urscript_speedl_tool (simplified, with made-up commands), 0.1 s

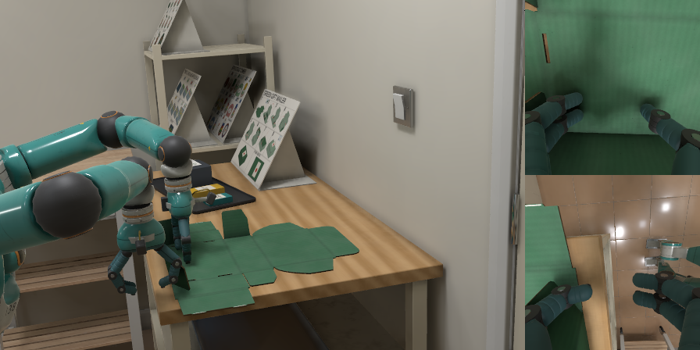R -258 515 1151, 1 100 1, -97 2 -24, 44, tips 0 -31 129, 12 30 130, -12 30 131. L -212 522 1371, 0 100 0, 23 0 -97, 71, tips 0 43 144, 12 -44 144, -12 -44 144. Base. Camera 539, -2 25 97, 100 6 0

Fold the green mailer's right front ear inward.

right: speedl(in_tool([-0.098, -0.105, -0.039, 0.00, 0.00, 0.00]), a=5)
right: rq_move(167)
right: set_thumb([0.000, 0.000, 0.000])
right: set_index([0.000, 0.000, 0.000])
right: set_middle([0.000, 0.000, 0.000])
left: speedl(in_tool([0.000, 0.000, 0.000, 0.00, 0.00, 0.00]), a=5)
left: rq_move(114)
left: set_thumb([0.000, 0.000, 0.000])
left: set_index([0.000, 0.000, 0.000])
left: set_middle([0.000, 0.000, 0.000])
set_base([0.000, 0.000, 0.00])
